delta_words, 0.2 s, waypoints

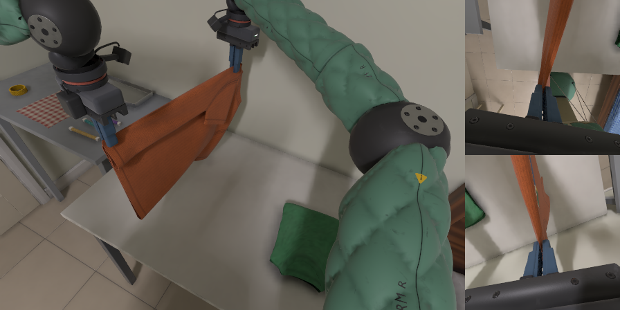R 35 328 690, 0 100 0, -81 0 58, 4. L -212 330 347, 1 100 0, 81 0 -59, 4. Base. Camera 711, 6 71 70, 100 -9 0

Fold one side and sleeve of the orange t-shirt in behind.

R right 16 up 13 near 5 cw 6 close 1 L left 15 up 12 away 19 cw 5 tipleft 1 close 1 B500500500
